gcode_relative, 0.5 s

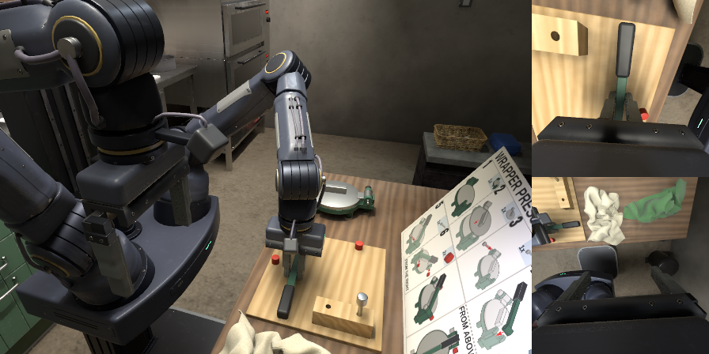R 326 -301 297, 0 0 -100, 0 -100 0, 110. L 429 -29 27, 0 0 -100, -100 -4 0, 17. Base. Camera 544 -548 562, -28 82 -50, 95 31 -1

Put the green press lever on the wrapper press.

T2 G91 G1 X0.8 Y4.0 Z17.6 A0.2 B-0.4 C2.0 S0.0
